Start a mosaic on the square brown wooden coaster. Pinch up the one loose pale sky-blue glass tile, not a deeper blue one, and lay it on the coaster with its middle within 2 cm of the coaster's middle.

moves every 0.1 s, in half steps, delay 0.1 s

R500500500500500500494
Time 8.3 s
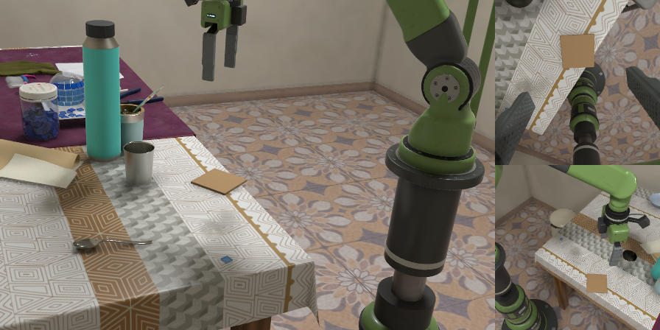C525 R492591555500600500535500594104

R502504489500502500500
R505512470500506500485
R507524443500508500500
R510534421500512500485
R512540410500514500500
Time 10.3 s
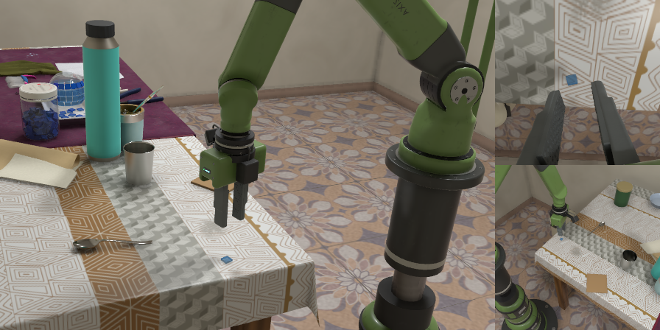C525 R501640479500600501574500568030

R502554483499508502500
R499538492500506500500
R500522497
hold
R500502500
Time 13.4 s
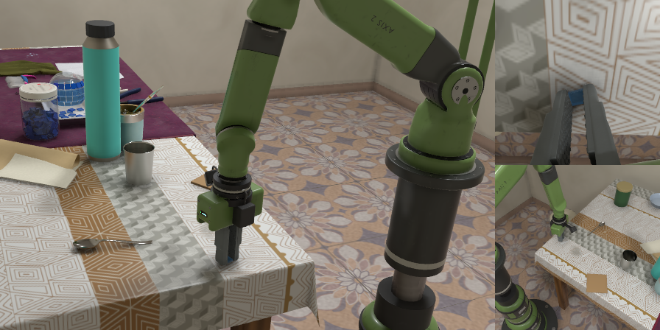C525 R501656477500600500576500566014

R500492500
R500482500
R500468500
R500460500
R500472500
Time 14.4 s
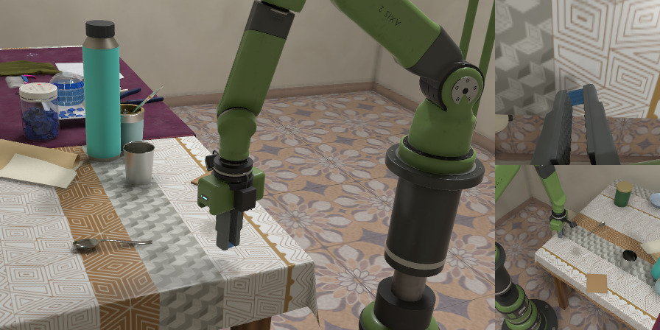C525 R501648477500600500575500566014

R491482577
R490482597
R491486608
R491490608
R489494607
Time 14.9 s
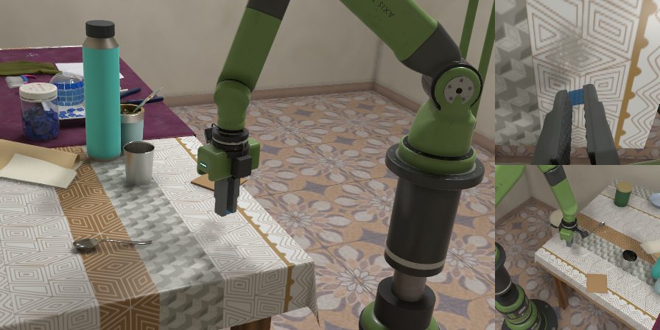C525 R499644501500600499576501565014

R488496609
R491500608
R491504608
R490510610503500500500
R489514607
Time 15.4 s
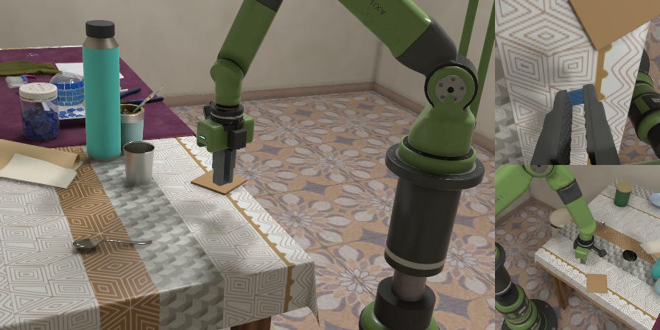C525 R497643531500600499576501566014

R490520597
R492528583
R494532556
R497534534
R498526514
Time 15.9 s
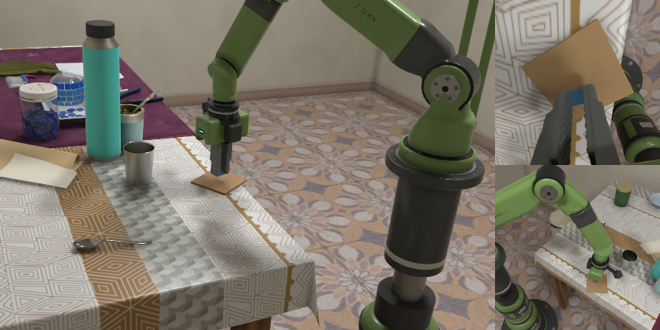C525 R495650552500600500576500565014

R499518504
R499510502
R500508500
hold
hold
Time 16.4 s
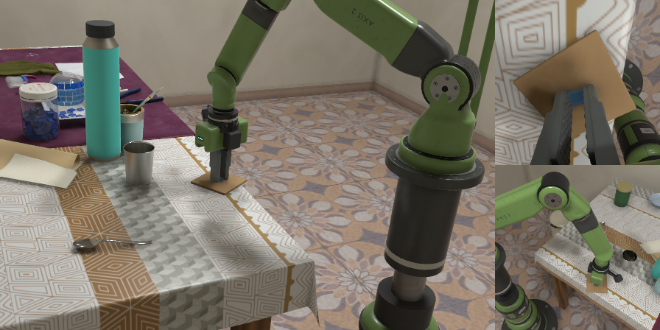C525 R495654553500600500576500565014

R500502500500500500510
R500502500500500500505
hold
hold
R500500500
R500490500
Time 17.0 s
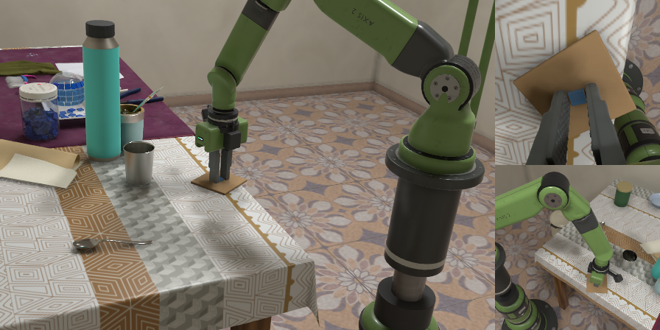C525 R495654553500600500576500565019

R500474500500500500516
R500454500
R500438500500500500531
R500436500
R500442500
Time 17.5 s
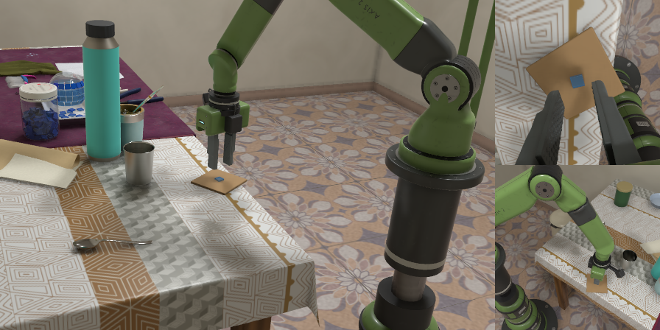C525 R495643553500600500576500565038

R500454500
R500468500
R500484500
hold
hold
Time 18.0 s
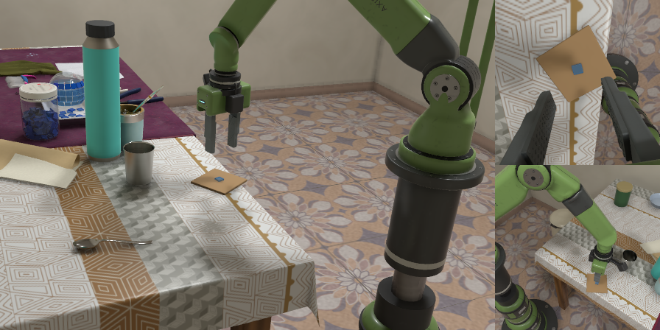C525 R495634553500600500576500565050

hold
hold
hold
hold
hold
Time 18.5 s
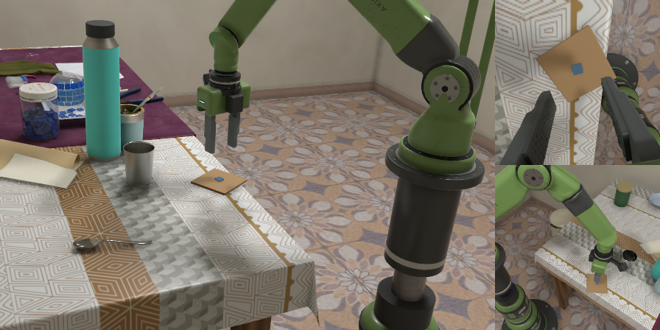C525 R495634553500600500576500565050

hold
hold
hold
hold
hold
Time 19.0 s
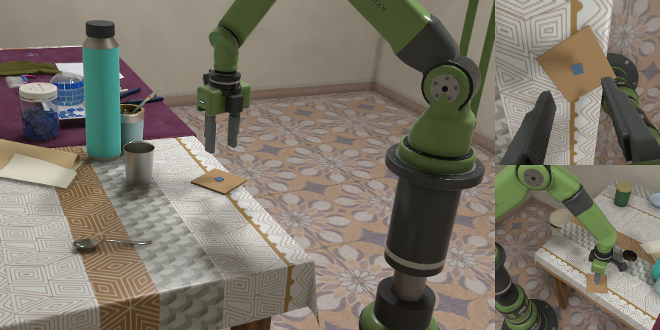C525 R495634553500600500576500565050

done
